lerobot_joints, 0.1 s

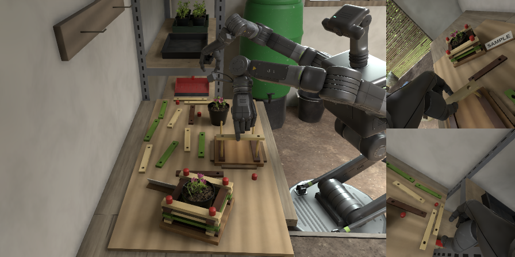R joints 130 50 -87 94 -108 97 -113, 599 -299 184, 0 1 -100, 89 -46 0, 21, tips 15 22 124, 15 72 125, 6 43 74, -10 40 66, -22 39 60. L joints 134 12 -113 68 90 -107 118, 630 152 128, -2 1 -100, -28 -96 0, 7, tips 15 -33 124, 15 -64 125, 7 -45 62, -10 -43 56, -22 -42 51. Torso joints 120. Base. Camera 964 977 709, -18 -83 -53, -97 23 -2
{"right_j1.pos": 129.8, "right_j2.pos": 50.0, "right_j3.pos": -87.3, "right_j4.pos": 94.4, "right_j5.pos": -107.9, "right_j6.pos": 96.9, "right_j7.pos": -113.1, "right_grip.pos": 22, "right_thumb_x.pos": 15.1, "right_thumb_y.pos": 21.7, "right_thumb_z.pos": 124.5, "right_index_x.pos": 14.9, "right_index_y.pos": 72.5, "right_index_z.pos": 125.2, "right_middle_x.pos": 6.1, "right_middle_y.pos": 43.1, "right_middle_z.pos": 74.2, "right_ring_x.pos": -10.2, "right_ring_y.pos": 39.8, "right_ring_z.pos": 66.0, "right_little_x.pos": -21.7, "right_little_y.pos": 38.7, "right_little_z.pos": 59.7, "left_j1.pos": 134.4, "left_j2.pos": 12.0, "left_j3.pos": -112.9, "left_j4.pos": 67.5, "left_j5.pos": 90.5, "left_j6.pos": -107.2, "left_j7.pos": 118.2, "left_grip.pos": 7, "left_thumb_x.pos": 15.3, "left_thumb_y.pos": -32.8, "left_thumb_z.pos": 124.3, "left_index_x.pos": 15.0, "left_index_y.pos": -64.2, "left_index_z.pos": 125.4, "left_middle_x.pos": 6.7, "left_middle_y.pos": -45.4, "left_middle_z.pos": 62.4, "left_ring_x.pos": -10.1, "left_ring_y.pos": -43.1, "left_ring_z.pos": 55.8, "left_little_x.pos": -21.9, "left_little_y.pos": -41.9, "left_little_z.pos": 50.7, "t1.pos": 119.7, "forward.pos": 0.0, "left.pos": 0.0, "turn_left.pos": 0.0}

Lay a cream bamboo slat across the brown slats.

{"right_j1.pos": 129.9, "right_j2.pos": 50.0, "right_j3.pos": -87.3, "right_j4.pos": 94.4, "right_j5.pos": -107.9, "right_j6.pos": 96.9, "right_j7.pos": -113.1, "right_grip.pos": 22, "right_thumb_x.pos": 15.0, "right_thumb_y.pos": 21.5, "right_thumb_z.pos": 124.4, "right_index_x.pos": 14.5, "right_index_y.pos": 71.9, "right_index_z.pos": 125.1, "right_middle_x.pos": 6.0, "right_middle_y.pos": 43.3, "right_middle_z.pos": 74.5, "right_ring_x.pos": -10.2, "right_ring_y.pos": 39.9, "right_ring_z.pos": 66.2, "right_little_x.pos": -21.4, "right_little_y.pos": 39.2, "right_little_z.pos": 59.4, "left_j1.pos": 133.7, "left_j2.pos": 12.3, "left_j3.pos": -112.9, "left_j4.pos": 68.4, "left_j5.pos": 90.1, "left_j6.pos": -106.7, "left_j7.pos": 119.2, "left_grip.pos": 0, "left_thumb_x.pos": 17.0, "left_thumb_y.pos": -48.5, "left_thumb_z.pos": 119.3, "left_index_x.pos": 17.9, "left_index_y.pos": -46.3, "left_index_z.pos": 119.8, "left_middle_x.pos": 6.7, "left_middle_y.pos": -45.6, "left_middle_z.pos": 62.5, "left_ring_x.pos": -10.2, "left_ring_y.pos": -43.4, "left_ring_z.pos": 55.7, "left_little_x.pos": -21.5, "left_little_y.pos": -41.9, "left_little_z.pos": 50.7, "t1.pos": 119.8, "forward.pos": 0.0, "left.pos": 0.0, "turn_left.pos": 0.0}
